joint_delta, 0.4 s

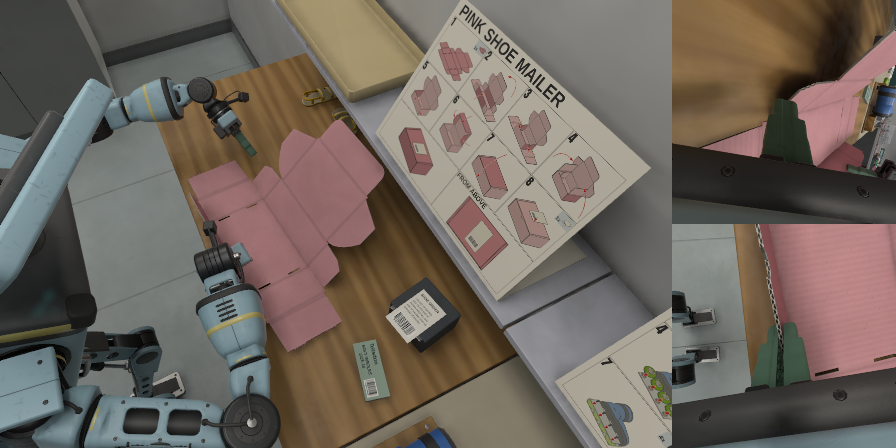R joints 103 32 -82 120 73 -69 -11, 429 -4 894, 12 45 -88, 98 11 19, 3. L joints 72 55 -38 80 108 -67 11, 601 325 882, 32 -72 -61, -4 -66 75, 0. Torso joints 391. Base. Camera 422 -605 1905, 24 50 -84, 90 -43 0

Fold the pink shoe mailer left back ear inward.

R500499499498503498499498 L503492497490494502497501 B500500500
